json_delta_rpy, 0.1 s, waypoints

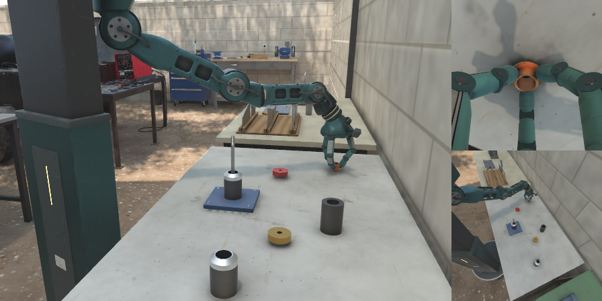R 551 -444 28, 4 -4 -100, -51 86 -5, 25, tips 0 -20 151, 18 11 152, -18 11 152. Base. Camera -618 -855 419, 77 57 -28, 59 -81 -1

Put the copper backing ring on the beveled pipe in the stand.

{"arm": {"position": {"x": 0.2, "y": -0.9, "z": -1.0}, "grip": 0.08, "thumb": {"thumb_x": 0.0, "thumb_y": 8.0, "thumb_z": -3.3}, "index": {"index_x": -12.4, "index_y": -6.9, "index_z": -5.8}, "middle": {"middle_x": 12.4, "middle_y": -6.9, "middle_z": -5.9}}, "base": {"forward": 0.2, "left": 0.0, "turn_left": 0.0}}
